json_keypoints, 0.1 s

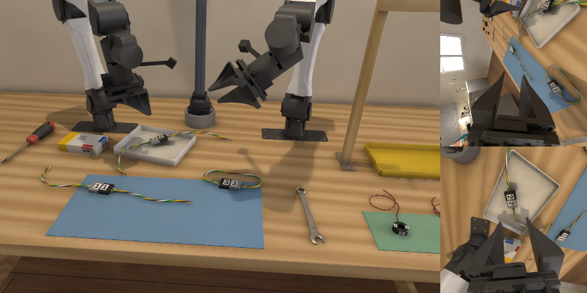R 163 -125 120, -4 9 -100, 89 45 1, 48. L 267 77 212, 19 -79 -58, -17 56 -81, 34. Camera 979 134 502, -85 -6 -52, -7 100 1
{"right": {"points": [166.8, -135.4, 239.3, 132.2, -139.9, 119.6, 192.9, -109.5, 120.2]}, "left": {"points": [244.1, 171.6, 281.3, 262.4, 91.6, 189.7, 271.6, 61.7, 233.6]}}

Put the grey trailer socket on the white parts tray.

{"done": true}
